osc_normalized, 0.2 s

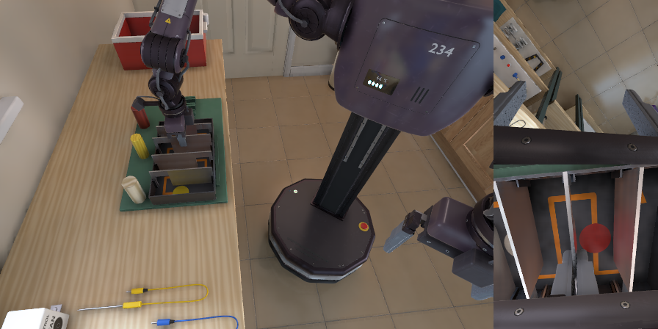R 342 -462 899, 0 1 -100, -79 -62 0, 3. L 451 148 1107, 0 0 -100, 0 100 0, 110. Base. Camera 690 -22 1500, -50 -31 -80, -54 84 1

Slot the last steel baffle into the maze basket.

[0.002, 0.000, -0.058, -0.009, -0.006, 0.000, 1.00, 0.000, 0.000, 0.000, 0.000, 0.000, 0.000, -1.00, 0.000, 0.000, 0.000]
